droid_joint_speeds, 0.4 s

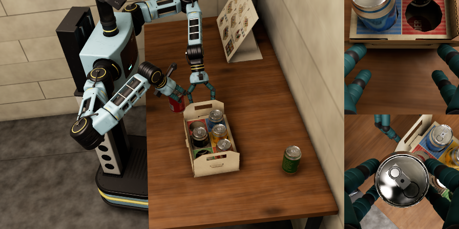R joints 89 85 -63 140 -69 75 -93, 356 -180 275, 25 45 -86, 87 -50 0, 51, tips 19 -33 130, 19 34 131, -19 34 131, -19 -33 131. L joints 96 32 -108 113 -100 37 -75, 440 -54 119, 20 -58 -79, -95 -33 0, 82, tips 19 49 131, 19 -49 131, -19 -49 131, -19 49 131. Torso joints 632. Base. Camera 684 -1282 1353, -21 66 -72, 97 21 -9

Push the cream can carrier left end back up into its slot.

[0.00, 0.00, 0.00, 0.00, 0.00, 0.00, 0.00, 0.68, 0.000, 0.000, 0.000, 0.003, 0.000, -0.001, 0.003, 0.000, -0.001, 0.003, 0.000, 0.000, 0.01, -0.17, 0.05, -0.16, 0.10, 0.09, -0.02, 0.27, 0.000, 0.000, 0.000, 0.000, 0.000, 0.000, 0.000, 0.000, 0.000, 0.000, 0.000, 0.000, 0.000, 0.000, 0.000, 0.000]
